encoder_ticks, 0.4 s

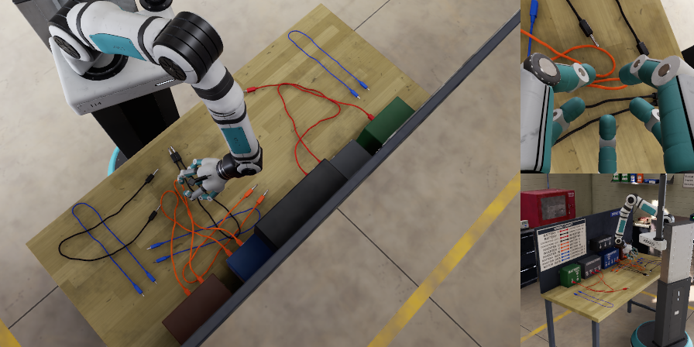R joints -37 55 111 -31 55 -69, 374 102 152, -18 -67 -72, -72 59 -36, 46, tips 0 -31 146, 29 -9 146, 18 25 147, -18 26 147, -29 -10 146. Torso joints 932. Base. Camera 759 124 1351, -27 15 -95, 37 93 4
1630,2677,3309,1692,2676,1264,46,0,-31,146,29,-9,146,18,25,147,-18,26,147,-29,-10,146,932,0,0,2048

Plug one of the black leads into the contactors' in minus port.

1735,2684,3291,1780,2677,1268,46,0,-31,146,29,-9,146,18,25,146,-18,26,147,-30,-10,146,932,0,0,2048
